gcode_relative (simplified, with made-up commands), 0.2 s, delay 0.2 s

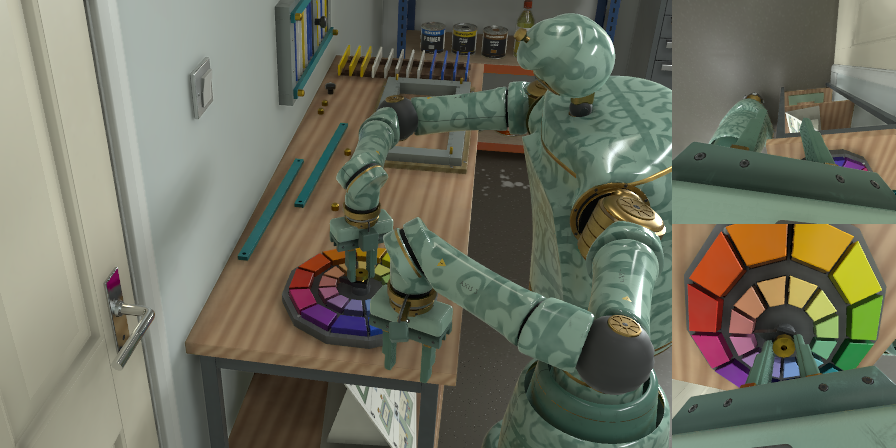R 495 -8 62, 0 0 -100, -93 -36 0, 29. L 432 356 147, 0 0 -100, 87 -49 0, 48. Base. Camera 528 1282 973, 1 -85 -53, -100 -1 -1

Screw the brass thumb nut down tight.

T1 G91 G1 X0.0 Y-0.6 Z-0.4 A-0.2 B0.1 C-23.0 S15.5
